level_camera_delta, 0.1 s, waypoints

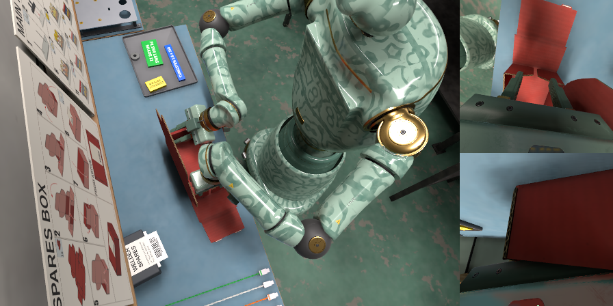R -58 963 456, -73 67 -9, 32 23 -92, 24. L 47 921 281, -1 100 -1, -91 -1 -42, 53. Base. Camera 993, 10 92 39, 99 -11 0

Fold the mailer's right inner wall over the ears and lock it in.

R497516501500501501497 L499509499500500497501 B500500500
